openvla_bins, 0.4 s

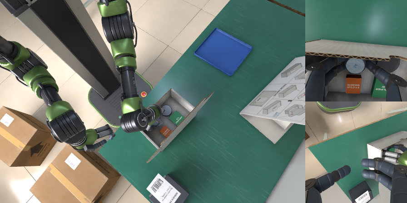R -183 155 732, 52 15 84, 65 -71 -28, 20, tips 0 -19 129, 12 18 131, -12 18 130. L 11 91 835, 11 32 94, 70 -70 15, 39, tips 0 28 145, 12 -27 146, -12 -28 146. Base. Camera 846, -11 -32 -94

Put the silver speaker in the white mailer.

128 128 128 128 128 128 40 128 128 128 128 128 128 128 128 128 128 128 128 128 128 128 97 128 134 128 128 122 128 128 122 129 128 128 128
